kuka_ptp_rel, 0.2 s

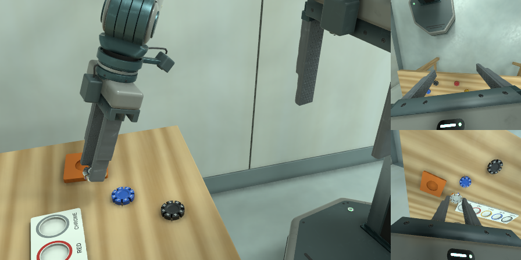R joints 89 13 -98 69 -105 71 -120, 804 -47 888, 35 0 -94, 0 100 0, 39. L joints 104 45 -88 113 -76 97 -111, 543 221 1051, 0 0 -100, 0 100 0, 128. Torso joints 670. Camera 928 557 1347, -39 -74 -55, -88 47 -1

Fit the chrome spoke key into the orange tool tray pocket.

R: PTP_REL {A1 -0.35, A2 4.26, A3 -0.27, A4 2.92, A5 -0.39, A6 -0.94, A7 -1.09}
R: GRIP(29.2)
